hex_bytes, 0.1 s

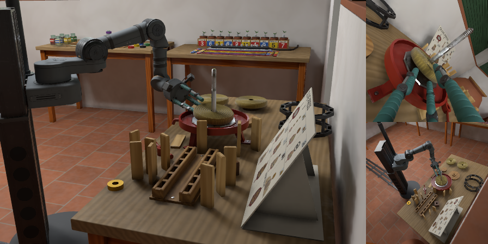R 60 439 1487, 57 16 -80, 10 -99 -13, 45. Base. Camera 556, -1 32 95, 100 2 0

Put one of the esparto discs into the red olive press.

809803761800800800A54800800800
